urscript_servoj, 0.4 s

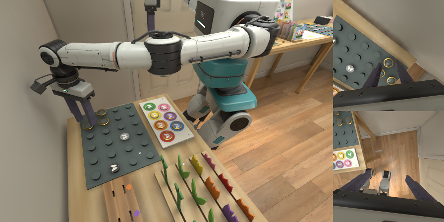R joints 116 40 -88 117 -63 97 -101, 348 -134 1030, 0 0 -100, 0 -100 0, 128. L joints 90 20 -97 44 -85 85 -95, 630 229 843, 0 0 -100, 88 -47 0, 51. Torso joints 308. Base. Camera 398 703 1285, -12 -74 -67, -99 14 2
servoj([2.0278, 0.6907, -1.5401, 2.0422, -1.1081, 1.6895, -1.7560]) # right
rq_move(0) # right
servoj([1.5647, 0.3506, -1.6969, 0.7598, -1.4809, 1.4799, -1.6515]) # left
rq_move(153) # left
set_torso([0.308])
set_base([0.000, 0.000, 0.0000])

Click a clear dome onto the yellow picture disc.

servoj([2.0272, 0.6905, -1.5402, 2.0414, -1.1083, 1.6895, -1.7565]) # right
servoj([1.5513, 0.3496, -1.6998, 0.7605, -1.4868, 1.4640, -1.6495]) # left
